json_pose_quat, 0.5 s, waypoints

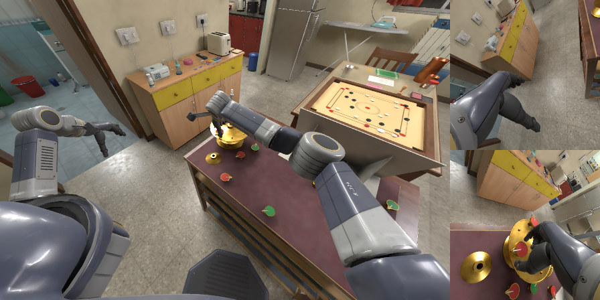R 621 154 965, 5 -13 -99, 92 38 0, 33, tips 15 14 124, 15 80 126, 6 44 74, -10 41 66, -22 40 59. L 430 557 983, 0 0 -100, -100 -9 0, 96, tips 15 12 123, 21 -106 124, 4 -106 125, -13 -107 122, -28 -104 102. Base. Head 12 49. Camera 110 20 1440, 63 13 -76, 21 -98 0
{"right": {"position": [0.621, 0.154, 0.965], "rotation": [0.058, 0.555, 0.829, -0.037], "gripper": 0.033, "thumb": [0.015, 0.014, 0.124], "index": [0.015, 0.080, 0.126], "middle": [0.006, 0.044, 0.074], "ring": [-0.010, 0.041, 0.066], "little": [-0.022, 0.040, 0.059]}, "left": {"position": [0.430, 0.557, 0.983], "rotation": [0.001, 0.737, -0.676, 0.002], "gripper": 0.096, "thumb": [0.015, 0.012, 0.123], "index": [0.021, -0.106, 0.124], "middle": [0.004, -0.106, 0.125], "ring": [-0.013, -0.107, 0.122], "little": [-0.028, -0.104, 0.102]}, "base": [0.000, 0.000, 0.000], "head": [0.211, 0.861]}

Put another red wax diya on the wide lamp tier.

{"right": {"position": [0.598, 0.059, 0.996], "rotation": [0.057, 0.555, 0.829, -0.037], "little": [-0.021, 0.039, 0.060]}, "left": {"position": [0.430, 0.556, 0.984]}}
